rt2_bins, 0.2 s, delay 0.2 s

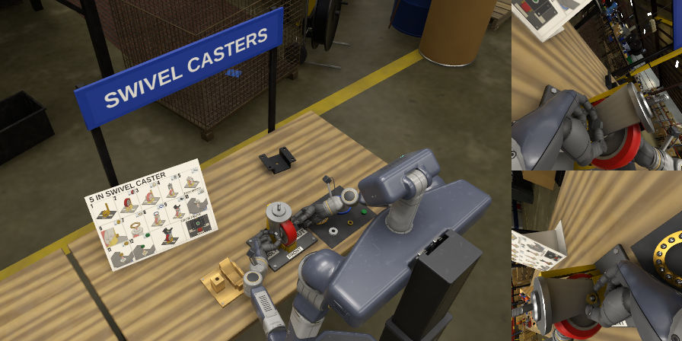R 449 -47 78, 0 100 0, 68 0 -73, 16, tips 14 25 125, 15 69 125, 6 43 72, -10 40 64, -21 40 57. L 449 31 76, 0 -100 0, -96 0 27, 7, tips 17 -31 107, 19 -61 108, 6 -45 63, -10 -43 56, -22 -42 51. Base. Camera -301 733 1472, 54 -44 -72, -63 -77 -1

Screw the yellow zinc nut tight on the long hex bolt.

0 128 130 128 128 72 130 235 128 128 128 128 128 128 128 128 128 128 128 128 128 128 128 128 128 128 128 128 128 255 129 127 127 128 128 128 128 128 128 128 128 128 128 128 128 128 128 128
